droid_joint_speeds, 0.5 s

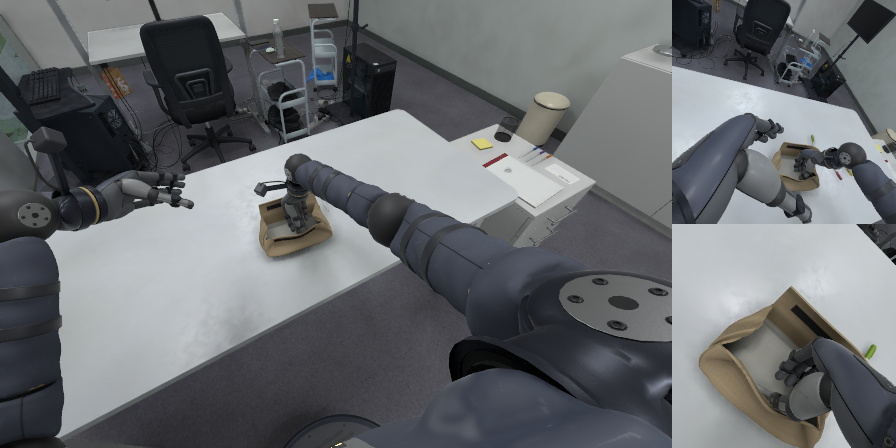R joints 57 13 -50 32 49 -67 11, 654 -203 40, -44 5 -90, 90 5 -44, 16, tips 15 31 125, 22 63 126, 3 62 125, -13 63 122, -28 65 109. L joints 39 13 -19 95 52 -73 60, 615 20 328, -8 -87 -48, -97 -4 24, 96, tips 15 12 123, 21 -106 124, 4 -106 125, -13 -107 122, -28 -104 102. Torso joints 754. Camera 118 -38 711, 56 -32 -76, -49 -87 0

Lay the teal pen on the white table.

[0.00, 0.08, 0.03, 0.22, -0.02, -0.16, 0.09, 0.83, 0.000, 0.000, 0.000, 0.000, 0.000, 0.000, 0.000, 0.000, 0.000, 0.000, 0.000, 0.000, 0.000, 0.000, 0.000, -0.01, 0.00, 0.01, 0.00, 0.00, 0.01, -0.01, 0.00, 0.000, 0.000, 0.000, 0.000, 0.000, 0.000, 0.000, 0.000, 0.000, 0.000, 0.000, 0.000, 0.000, 0.000, 0.000, -0.054]
